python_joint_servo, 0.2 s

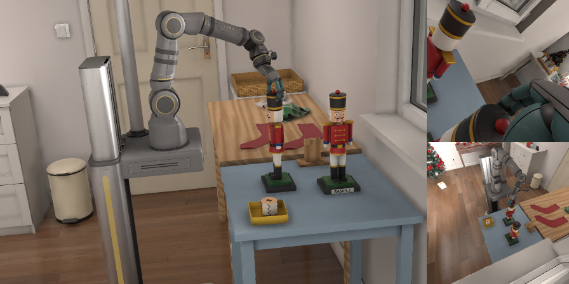R joints -5 3 11 110 -41 68 101, 448 1 342, 1 0 -100, 37 -93 1, 49, tips 12 6 104, 18 68 105, 3 67 105. Torso joints 580. Base. Camera 139 -1852 822, 4 95 -32, 99 -7 -8
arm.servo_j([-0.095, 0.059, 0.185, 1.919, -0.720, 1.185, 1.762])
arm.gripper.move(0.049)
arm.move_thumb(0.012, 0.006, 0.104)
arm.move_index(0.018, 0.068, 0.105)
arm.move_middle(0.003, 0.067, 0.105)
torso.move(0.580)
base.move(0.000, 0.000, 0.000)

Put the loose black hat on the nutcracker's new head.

arm.servo_j([-0.130, 0.293, 0.160, 1.633, -0.614, 1.577, 2.188])
arm.gripper.move(0.034)
arm.move_thumb(0.014, 0.029, 0.102)
arm.move_index(0.017, 0.053, 0.103)
arm.move_middle(0.003, 0.058, 0.103)
